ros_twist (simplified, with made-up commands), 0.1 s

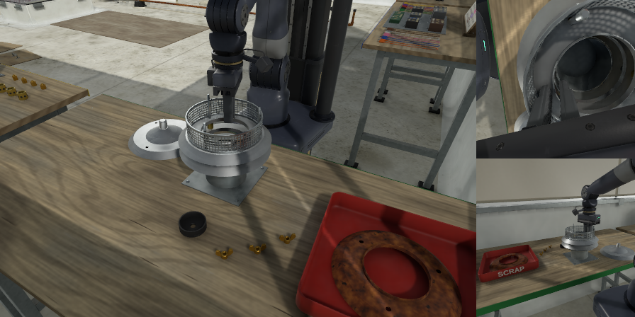R 380 93 143, 2 1 -100, 88 47 2, 14. Base. Camera 891 509 507, -64 -49 -60, -61 79 0

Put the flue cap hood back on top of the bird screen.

twist: {linear: {x: 0.000, y: -0.004, z: 0.077}, angular: {x: -0.06, y: 0.12, z: 0.00}}
gripper: {position: 0.014}
cmd_vel: {linear: {x: 0.000, y: 0.000}, angular: {z: 0.00}}
